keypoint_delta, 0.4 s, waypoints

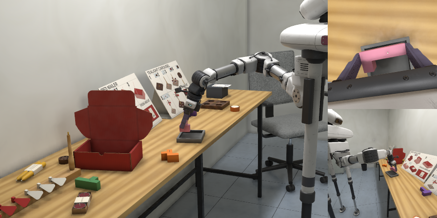R 68 562 1933, -37 93 7, 22 1 98, 94. Base. Camera 639, -1 25 97, 100 5 0

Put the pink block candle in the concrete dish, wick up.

R498528494501500505499500493 B500500500
